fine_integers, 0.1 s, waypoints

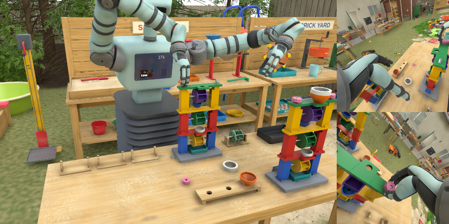R 380 37 334, 0 0 -100, 98 -18 0, 21, tips 12 22 104, 18 56 105, 4 55 105. L 476 333 381, -27 -42 -87, -84 54 0, 81, tips 13 10 103, 18 -89 104, 3 -90 105. Base. Camera 1275 -373 594, -87 34 -37, 36 93 1
37980,3725,33362,24130,20113,-26,2102,1243,2153,10437,1841,5568,10542,357,5462,10489,47593,33320,38097,12722,-23383,3419,8060,1276,1033,10331,1778,-8904,10425,344,-8955,10524,0,0,0

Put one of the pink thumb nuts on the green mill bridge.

37896,3820,33162,24071,20135,-55,2107,1190,2096,10440,1870,5643,10530,349,5562,10490,47596,33290,38105,12754,-23398,3403,8060,1276,1033,10332,1778,-8904,10425,344,-8955,10524,-44,-1,0
